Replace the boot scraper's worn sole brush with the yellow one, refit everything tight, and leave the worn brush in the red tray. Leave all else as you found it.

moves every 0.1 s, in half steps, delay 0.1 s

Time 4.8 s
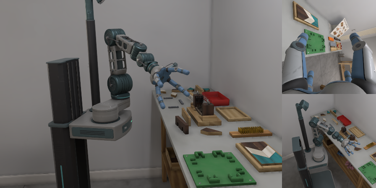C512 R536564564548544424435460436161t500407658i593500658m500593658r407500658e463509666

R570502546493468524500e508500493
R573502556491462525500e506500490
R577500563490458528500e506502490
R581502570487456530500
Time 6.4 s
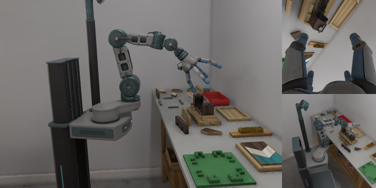C512 R584566638568572490573431500161t500407658i593500658m500593658r407500658e468510646

R485496586474434514500e506502460
R478496578474438512500e509502461
R474496569476440511500e507502462
R470494562479444507500e505502463
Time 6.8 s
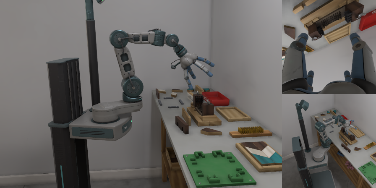C512 R580565656562578505568443547161t500407658i593500658m500593658r407500658e469510638

R467494552481448506500e504502466
R468496545482454505500e506502469
R470498537484460504500e506502474
R473498530489466504500e505500477
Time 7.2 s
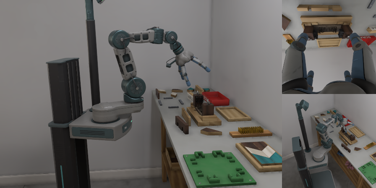C512 R573564667555582515547455576161t500407658i593500658m500593658r407500658e470511631

R477496524490472503500e506500481
R482496517492478502500e505500484
R488498511494484501500
R494500506498490501500
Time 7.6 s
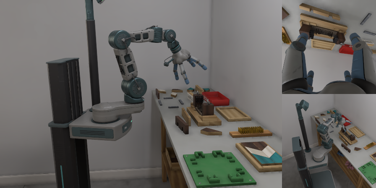C512 R568564672550585519532462587161t500407658i593500658m500593658r407500658e471511628

R496500502
R498500501500500500500
hold
hold
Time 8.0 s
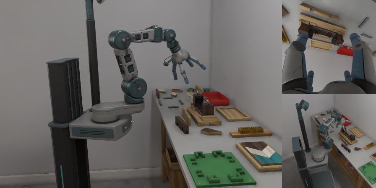C512 R568564672549585520529463588161t500407658i593500658m500593658r407500658e471511628

hold
R501498497t500512500i488500500m500488500r512500500
hold
R500498500t500511500i489500500m500489500r511500500
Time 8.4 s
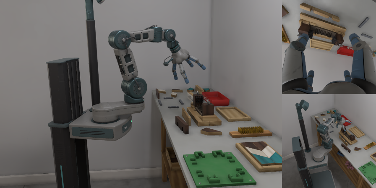C512 R568564672549585520530463588150t500416658i585500658m500585658r415500658e471511628

Rt500510499i490500499m500490499r510500499
Rt500511500i490500500m500490500r510500500
Rt500511500i489500500m500489500r511500500
Rt500512500i489500500m500489500r511500500
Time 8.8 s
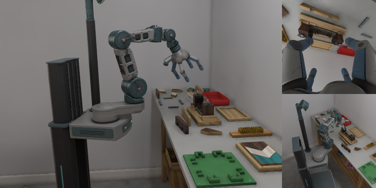C512 R568563672549585520530463588126t500428658i574500658m500574658r426500658e471511628

Rt500511500i489500500m500489500r511500500
Rt500511500i489500500m500489500r511500500 B500500502
Rt500512500i489500500m500489500r511500500 B500500507
Rt500512500i489500500m500489500r511500500 B500500515
